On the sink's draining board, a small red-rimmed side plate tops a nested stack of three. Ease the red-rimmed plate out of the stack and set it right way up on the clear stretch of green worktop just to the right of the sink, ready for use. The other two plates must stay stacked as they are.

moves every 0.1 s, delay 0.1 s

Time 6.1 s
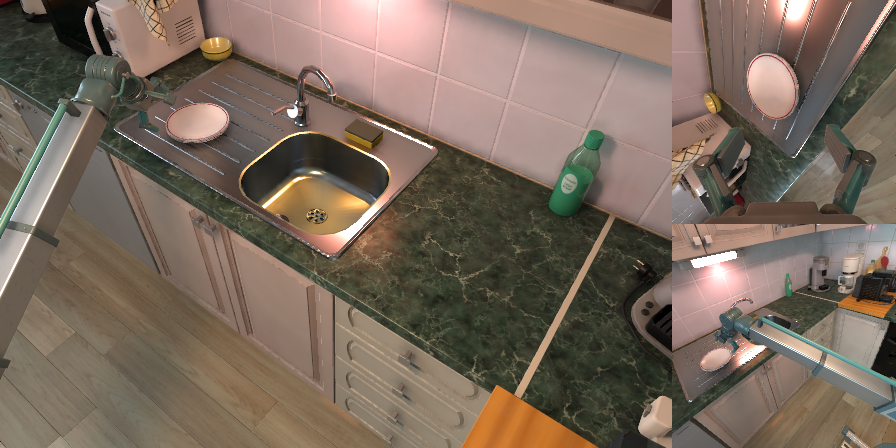C547 R385694533515582555479557421096e370656479

R500506501500500500460
R500514502500500500460
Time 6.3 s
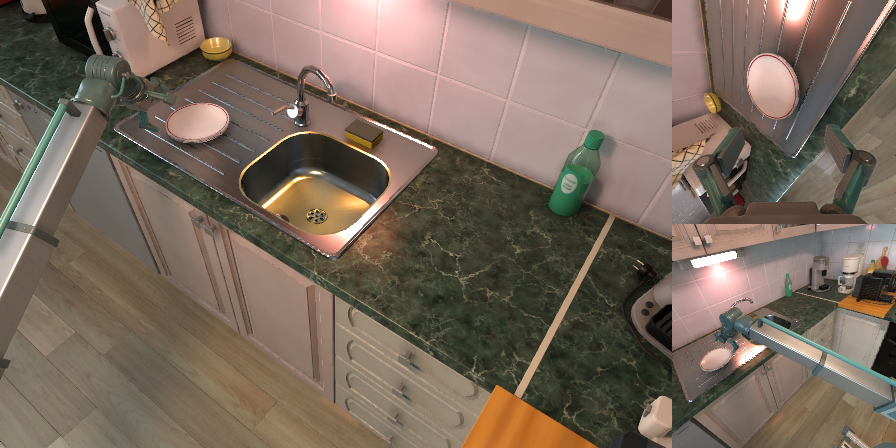C547 R385694533515582555479557421096e370656479

R501527503500500500460
R501538504500500500460
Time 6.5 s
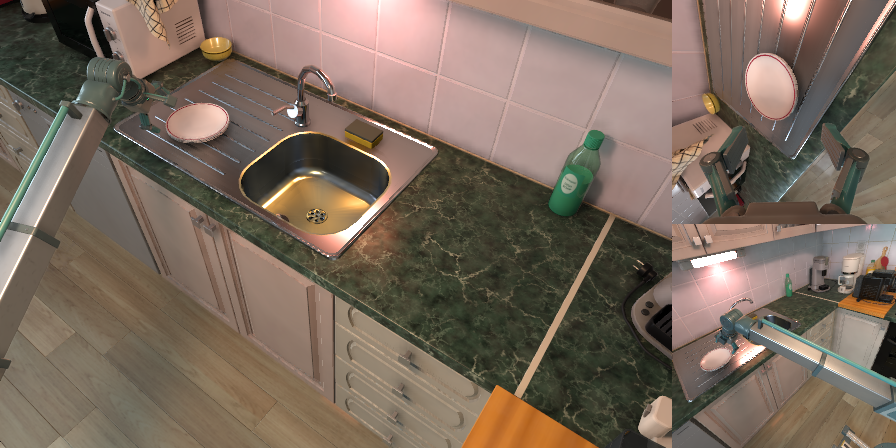C547 R385696534515582555479557421084e370657479

R502548505500500500460
R502553506500500500460
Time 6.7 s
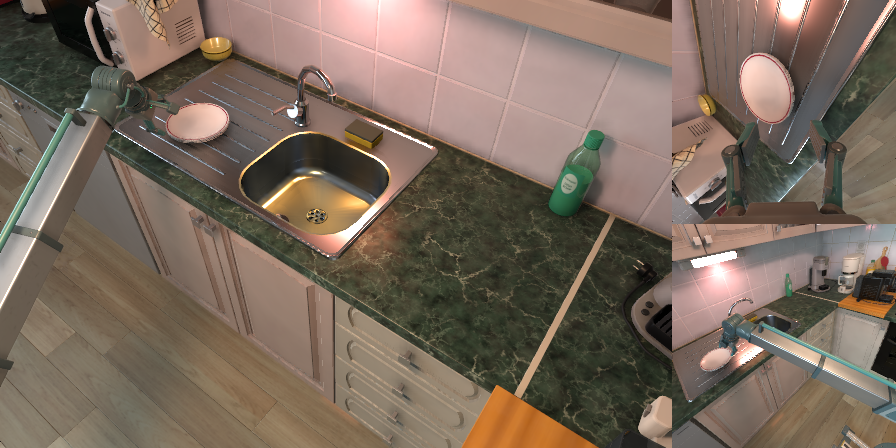C547 R385703534515582555479557421057e370663480

R503553507500500500466
R503549508
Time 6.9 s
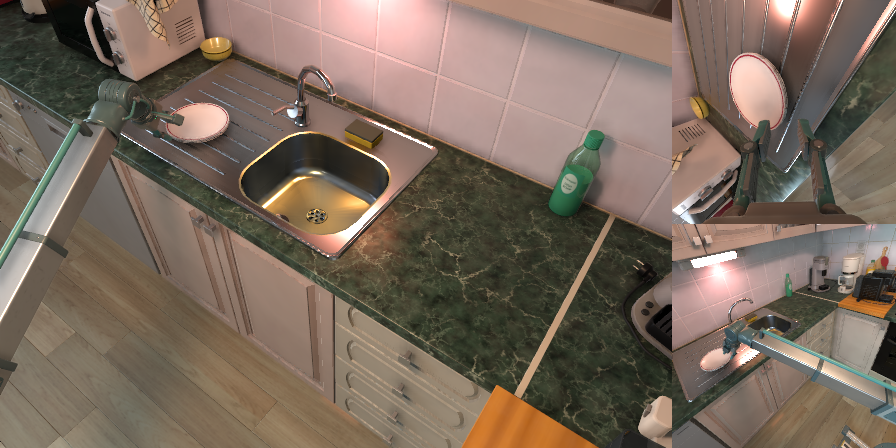C547 R385712535515582555479557421028e370671481

R503539509
R503528510
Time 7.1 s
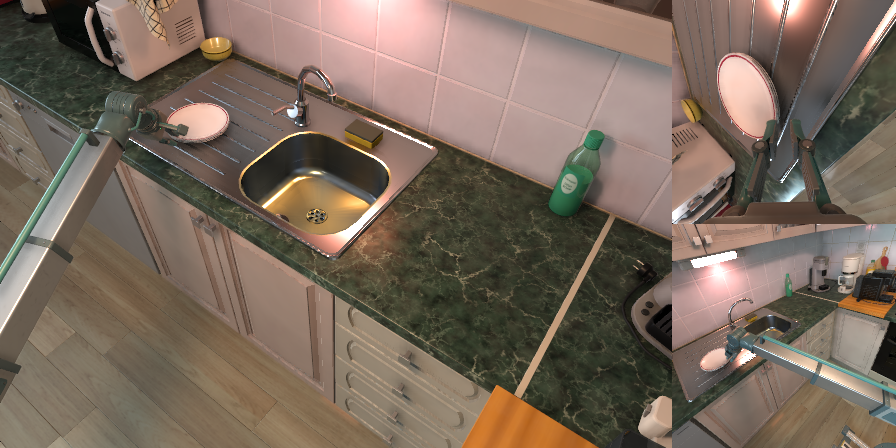C547 R386721537515582555479557421016e371679482

R503516510
R503507511
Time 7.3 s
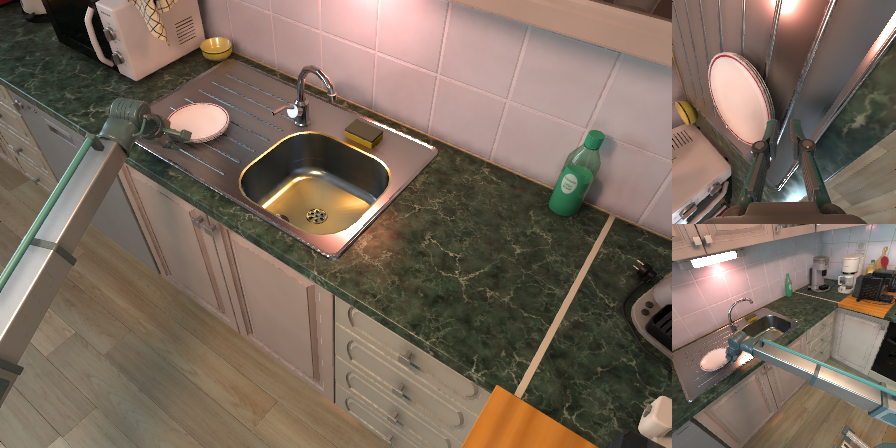C547 R386725539515582555479557421016e371683483

R502502510
R502500508
